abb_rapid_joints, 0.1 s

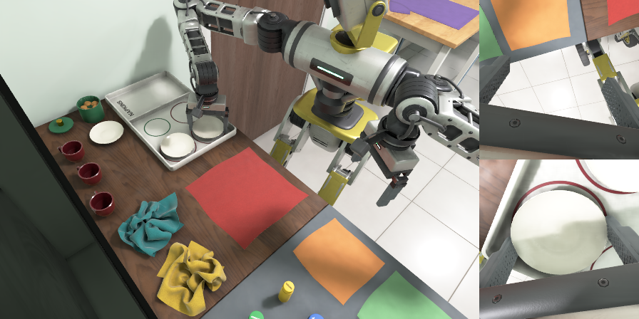R joints 77 84 -92 140 78 -82 21, 270 -286 24, -1 0 -100, 59 -81 -1, 101. L joints 102 60 -71 129 114 -108 34, 303 218 222, 0 0 -100, -63 -78 0, 110. Torso joints 318. Base. Camera 813 236 750, -53 -38 -76, -63 78 5
T_ROB_R: MoveAbsJ [77.0,83.5,-91.8,140.0,78.1,-81.8,21.2], vmax, fine, tool0;
T_ROB_R: g_MoveTo 100.5;
T_ROB_L: MoveAbsJ [102.4,60.4,-71.4,128.8,114.2,-108.5,34.4], vmax, fine, tool0;
T_ROB_L: g_MoveTo 110.0;
Set_torso [317.6];
Set_base [0.0,0.0,0.0];

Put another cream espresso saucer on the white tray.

T_ROB_R: MoveAbsJ [76.4,83.4,-92.1,139.9,77.3,-81.2,21.3], vmax, fine, tool0;
T_ROB_R: g_MoveTo 96.6;
Set_base [-0.2,0.0,0.0];
